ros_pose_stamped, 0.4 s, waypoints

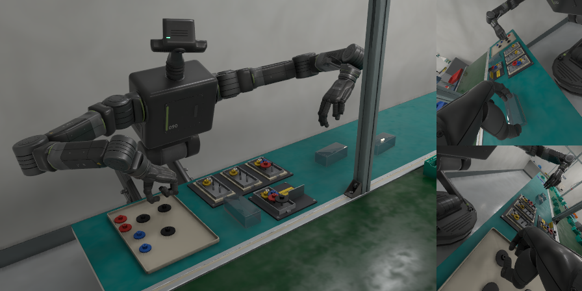R 466 -246 32, 0 0 -100, -9 100 0, 7, tips 18 31 106, 18 62 108, 7 43 74, -10 40 66, -21 39 60. L 502 380 121, 0 0 -100, -17 99 0, 59, tips 15 -10 125, 24 -84 125, 6 -84 125, -10 -40 66, -21 -39 60. Base. Camera 1400 -604 661, -78 46 -43, 54 84 -7
right_pose: {position: {x: 0.4661, y: -0.2462, z: 0.0322}, orientation: {x: 0.044, y: -0.999, z: 0.000, w: 0.000}}
right_gripper: {position: 0.0068}
right_thumb: {thumb_x: 0.0178, thumb_y: 0.0310, thumb_z: 0.1064}
right_index: {index_x: 0.0178, index_y: 0.0625, index_z: 0.1076}
right_middle: {middle_x: 0.0065, middle_y: 0.0431, middle_z: 0.0737}
right_ring: {ring_x: -0.0098, ring_y: 0.0402, ring_z: 0.0664}
right_little: {little_x: -0.0210, little_y: 0.0387, little_z: 0.0598}
left_pose: {position: {x: 0.5019, y: 0.3798, z: 0.1211}, orientation: {x: 0.085, y: -0.996, z: 0.002, w: 0.000}}
left_gripper: {position: 0.0595}
left_thumb: {thumb_x: 0.0152, thumb_y: -0.0098, thumb_z: 0.1246}
left_index: {index_x: 0.0238, index_y: -0.0843, index_z: 0.1253}
left_middle: {middle_x: 0.0062, middle_y: -0.0842, middle_z: 0.1255}
left_ring: {ring_x: -0.0096, ring_y: -0.0403, ring_z: 0.0660}
left_little: {little_x: -0.0212, little_y: -0.0390, little_z: 0.0598}
base: {forward: 0.0000, left: 0.0000, turn_left: 0.000}

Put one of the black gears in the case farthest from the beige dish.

right_pose: {position: {x: 0.4690, y: -0.2461, z: 0.0034}, orientation: {x: 0.044, y: -0.999, z: 0.000, w: 0.000}}
right_gripper: {position: 0.0071}
right_thumb: {thumb_x: 0.0178, thumb_y: 0.0306, thumb_z: 0.1065}
right_index: {index_x: 0.0176, index_y: 0.0623, index_z: 0.1075}
right_middle: {middle_x: 0.0065, middle_y: 0.0432, middle_z: 0.0740}
right_ring: {ring_x: -0.0098, ring_y: 0.0402, ring_z: 0.0663}
right_little: {little_x: -0.0208, little_y: 0.0387, little_z: 0.0599}
left_pose: {position: {x: 0.5018, y: 0.3796, z: 0.1212}, orientation: {x: 0.085, y: -0.996, z: 0.002, w: 0.000}}
left_gripper: {position: 0.0598}
left_thumb: {thumb_x: 0.0154, thumb_y: -0.0093, thumb_z: 0.1246}
left_index: {index_x: 0.0237, index_y: -0.0837, index_z: 0.1253}
left_middle: {middle_x: 0.0062, middle_y: -0.0839, middle_z: 0.1254}
left_little: {little_x: -0.0208, little_y: -0.0389, little_z: 0.0596}
